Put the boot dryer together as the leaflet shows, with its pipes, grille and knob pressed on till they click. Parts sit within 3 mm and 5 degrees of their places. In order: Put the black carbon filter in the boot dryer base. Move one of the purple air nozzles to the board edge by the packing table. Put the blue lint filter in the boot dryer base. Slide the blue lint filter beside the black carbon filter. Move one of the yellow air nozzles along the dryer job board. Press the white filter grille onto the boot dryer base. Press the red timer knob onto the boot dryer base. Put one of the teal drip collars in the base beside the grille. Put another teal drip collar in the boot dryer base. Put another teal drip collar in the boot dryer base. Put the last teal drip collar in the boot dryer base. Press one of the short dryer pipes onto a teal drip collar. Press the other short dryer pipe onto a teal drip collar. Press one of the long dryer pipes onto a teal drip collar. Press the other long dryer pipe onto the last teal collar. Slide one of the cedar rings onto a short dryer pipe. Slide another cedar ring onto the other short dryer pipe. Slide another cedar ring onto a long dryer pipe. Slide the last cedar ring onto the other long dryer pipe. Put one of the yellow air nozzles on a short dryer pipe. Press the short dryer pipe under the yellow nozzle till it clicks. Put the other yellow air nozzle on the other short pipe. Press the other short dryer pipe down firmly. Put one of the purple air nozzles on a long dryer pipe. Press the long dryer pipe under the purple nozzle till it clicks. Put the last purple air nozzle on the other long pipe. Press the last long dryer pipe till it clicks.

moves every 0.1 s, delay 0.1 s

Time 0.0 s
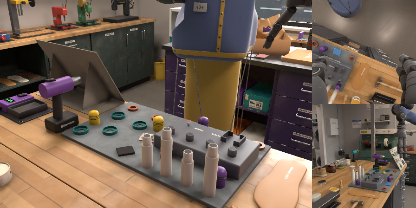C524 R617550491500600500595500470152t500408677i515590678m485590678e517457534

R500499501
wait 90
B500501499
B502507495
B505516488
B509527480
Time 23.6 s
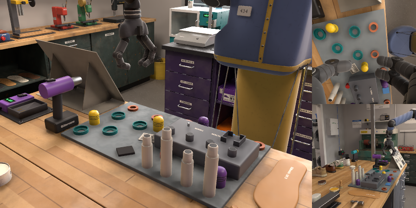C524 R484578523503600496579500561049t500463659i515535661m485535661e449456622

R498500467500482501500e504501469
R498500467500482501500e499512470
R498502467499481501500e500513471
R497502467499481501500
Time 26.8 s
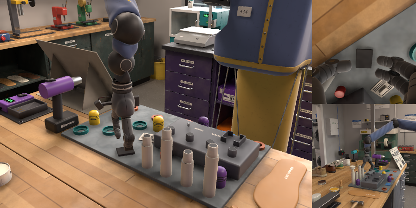C524 R478622461500600501472499596049t500463659i515535661m485535661e461486556

hold
hold
hold
hold
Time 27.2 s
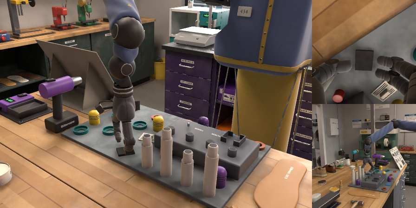C524 R478625461500600500473500596049t500463659i515535661m485535661e461488556

hold
R503498500
R503497500
hold
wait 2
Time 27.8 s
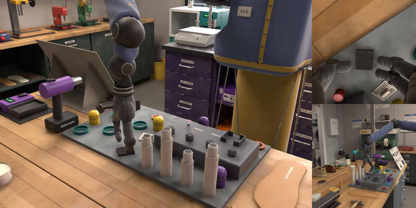C524 R479625461500600500473500596049t500463659i515535661m485535661e461487556

R501507501501500501500
R501514502
R501516501
R500511500
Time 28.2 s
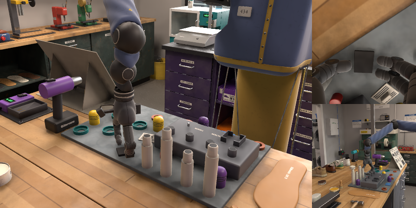C524 R479629461499600502473498596049t500463659i515535661m485535661e461490555

R501506500
hold
hold
Rt500505500i500495500m500495500
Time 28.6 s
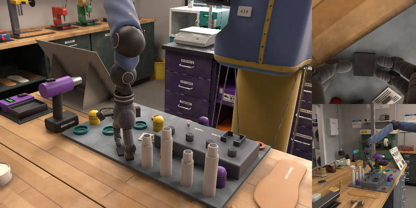C524 R478631461499600501472499596049t500464659i515535661m485535661e461492554

hold
hold
Rt500506500i500494500m500495500
Rt500501500m500495500
Rt500501499i500499499m500499499
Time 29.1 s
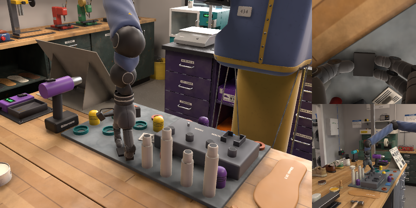C524 R478631461499600501472499596040t500468659i515531661m485531660e461492554

Rt500501499
hold
hold
R501488502
R501474501
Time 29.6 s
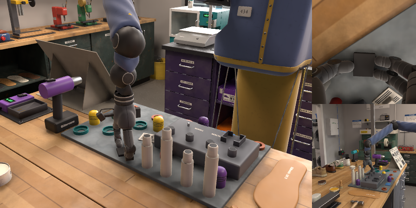C524 R478631461499600501472499596040t500468658i515531660m485531660e461492554

R502458500
R505449500
R511447500501503500500m500499500e506471503
R520451499502506500500e509474498
